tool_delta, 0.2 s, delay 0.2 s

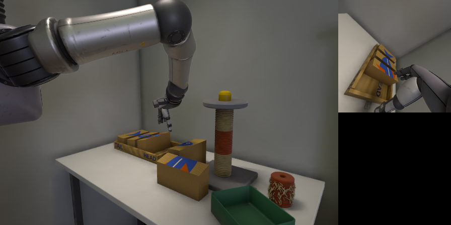R -20 198 823, 1 99 15, -42 -13 90, 81, tips 13 -11 103, 18 85 105, 3 90 105, -11 90 102. Base. Camera 1090, 0 17 98, 100 1 0

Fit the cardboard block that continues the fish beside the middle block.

R509447479503506538500t500500500i500504498m500499501r500500500 B500500500
